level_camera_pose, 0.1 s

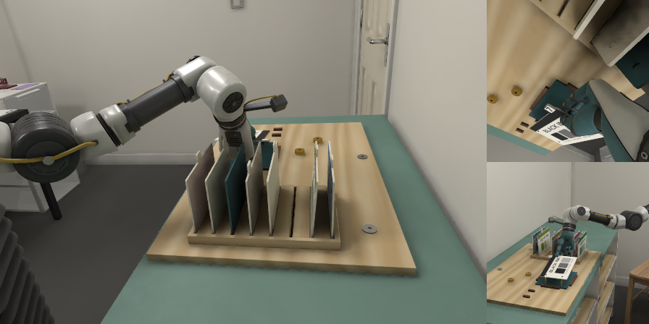R -6 311 776, 21 30 93, -9 95 -29, 0, tips 15 41 124, 23 53 125, 5 53 125, -10 43 56, -22 42 51. Base. Camera 404, -4 43 90, 100 9 0
R499578444521530593491595471000t500500500i500500500m500500500r500500500l500500500 B500500500

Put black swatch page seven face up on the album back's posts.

R499578444521531593493595470000t505532483i496483491m500485491
